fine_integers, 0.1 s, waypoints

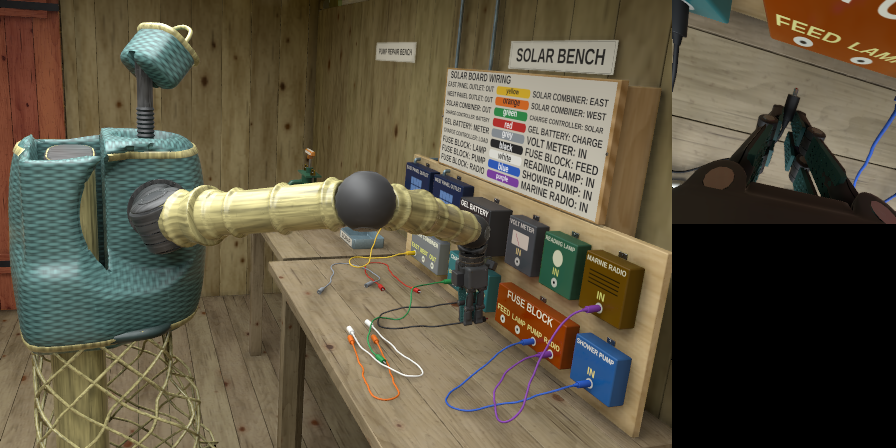R 820 -388 95, 10 -1 -99, -10 -100 0, 14. Base. Camera -95 -1675 726, 36 90 -26, 93 -36 5
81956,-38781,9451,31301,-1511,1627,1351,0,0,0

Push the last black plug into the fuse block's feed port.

84410,-39092,8851,31331,-1215,1763,0,-2,-2,-5
